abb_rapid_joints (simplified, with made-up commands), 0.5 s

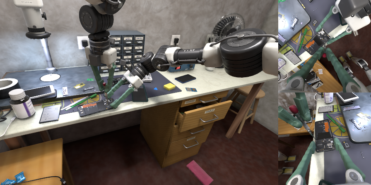R joints 119 -1 -126 27 -8 59 -104, 786 42 23, -4 77 -64, 100 6 0, 69. L joints 143 -3 -121 51 -70 31 -82, 744 76 117, 7 -6 -100, -75 -67 -1, 8. Torso joints 287. Camera 247 182 413, 75 -39 -53, -42 -90 7
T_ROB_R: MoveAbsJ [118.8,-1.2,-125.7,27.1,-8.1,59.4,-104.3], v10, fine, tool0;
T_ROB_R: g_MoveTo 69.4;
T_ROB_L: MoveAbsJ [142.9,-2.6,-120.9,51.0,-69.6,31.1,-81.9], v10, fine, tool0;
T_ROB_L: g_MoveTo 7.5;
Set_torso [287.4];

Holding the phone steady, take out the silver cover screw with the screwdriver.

T_ROB_R: MoveAbsJ [119.5,-0.7,-125.7,28.5,-8.2,58.7,-104.1], v20, fine, tool0;
T_ROB_R: g_MoveTo 67.6;
T_ROB_L: MoveAbsJ [142.1,-3.7,-119.3,47.1,-72.6,30.9,-133.2], v40, fine, tool0;
T_ROB_L: g_MoveTo 0.0;
Set_torso [283.7];
